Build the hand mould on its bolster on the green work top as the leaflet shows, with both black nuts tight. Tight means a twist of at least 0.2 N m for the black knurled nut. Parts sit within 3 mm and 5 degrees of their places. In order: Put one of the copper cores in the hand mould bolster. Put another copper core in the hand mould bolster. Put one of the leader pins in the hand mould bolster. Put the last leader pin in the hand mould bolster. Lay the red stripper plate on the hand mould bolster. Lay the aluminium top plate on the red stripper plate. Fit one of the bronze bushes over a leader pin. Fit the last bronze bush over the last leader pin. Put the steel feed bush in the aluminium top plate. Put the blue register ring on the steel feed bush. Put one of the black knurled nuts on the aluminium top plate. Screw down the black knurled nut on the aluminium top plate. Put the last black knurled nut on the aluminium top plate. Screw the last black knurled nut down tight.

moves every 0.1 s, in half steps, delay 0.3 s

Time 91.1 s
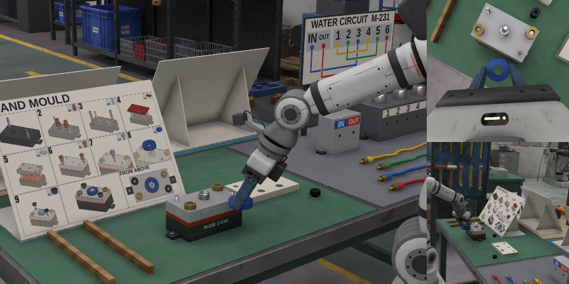C516 R511625587457589515533500594051e620542549

R439518541
R462532525
R487532509502502502500
R500518502
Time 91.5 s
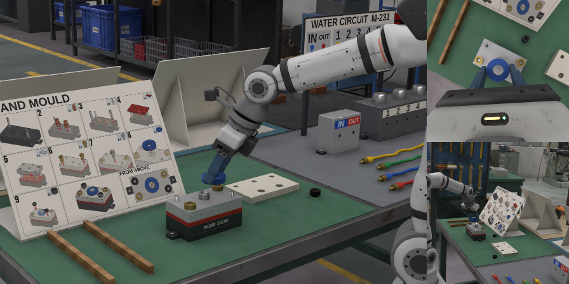C516 R498620595458590515535500594051e609541553

R500506500
hold
hold
R502504498
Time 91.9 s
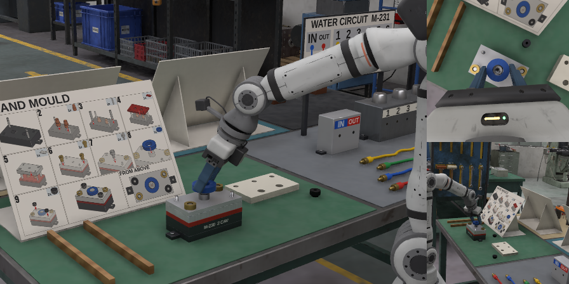C516 R495625597457589517536500593051e602541556

R502510498
R500514500
R500518500
R500520500
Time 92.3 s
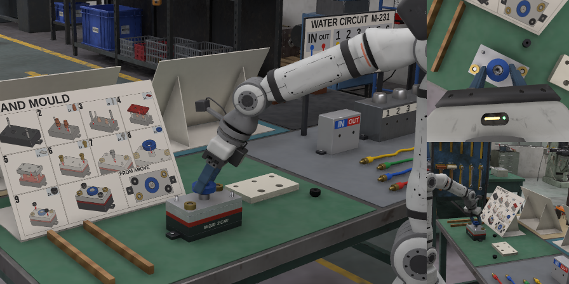C516 R495626597458589517536500593051e602541556

R500518500
R500512500
hold
hold
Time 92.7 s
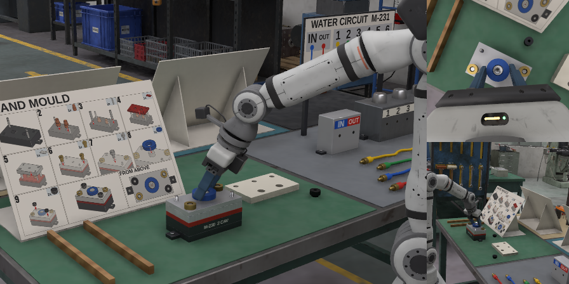C516 R495630597458589517536500593051e600541556

R500504500500500498510
R500504500500500498509
hold
R500502500500500500500
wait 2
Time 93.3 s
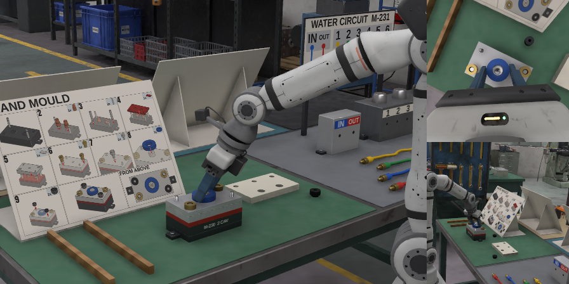C516 R495631597458589517536500593057e600541557

hold
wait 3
R502482502
R510464505498500496500
R538462525495502492500
